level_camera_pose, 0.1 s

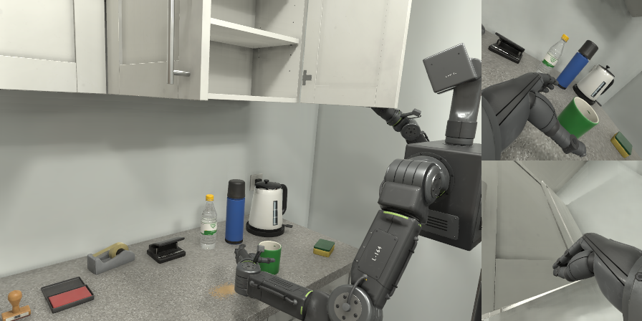R 467 -18 1244, -90 -12 -43, -22 -73 65, 0, tips 11 34 105, 17 41 105, 3 41 105, -10 42 103, -24 44 92. L 83 497 1020, 64 20 75, 76 2 -65, 81, tips 13 20 98, 18 -100 98, 3 -100 99, -10 -100 96, -23 -95 80. Camera 599, 1 18 98, 100 -5 0
R617496561410488457478427565000t500500500i500500500m500500500r500500500l500500500 L521624505564520575576502435081t500500500i500500500m500500500r500500500l500500500

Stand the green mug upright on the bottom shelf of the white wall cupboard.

R615492560413481454482426565001t501504499i500499500l500501500 L520629509563515576577500436081i501500500m500501500l499498498
